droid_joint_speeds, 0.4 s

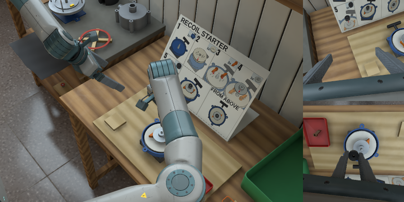R joints 97 19 -90 90 -89 92 -112, 652 -41 151, 9 -2 -100, -5 100 -2, 29. L joints 124 48 -123 136 -117 67 93, 584 231 184, 59 -1 -81, -2 -100 0, 128. Torso joints 629. Base. Camera 265 -604 1089, 32 56 -76, 87 -50 0

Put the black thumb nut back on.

[-0.10, -0.12, 0.01, -0.18, 0.06, 0.02, -0.98, 0.84, 0.00, 0.00, 0.00, 0.00, 0.00, 0.00, 0.00, 0.00, 0.000, 0.000, 0.000, 0.000]
